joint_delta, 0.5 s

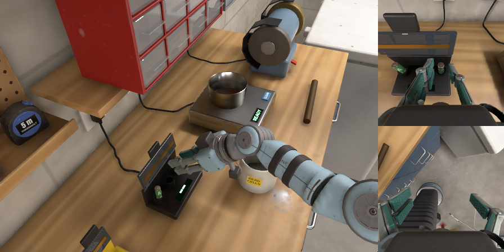R joints 70 0 45 0 -115 0, 553 -211 246, 0 0 -100, 0 -100 0, 120. L joints 14 39 64 5 -43 46, 465 606 67, 53 55 -65, 71 -70 -1, 32. Torso joints 488. Camera -6 710 653, 69 -19 -70, -31 -95 -5

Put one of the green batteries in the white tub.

L508497485499509494500
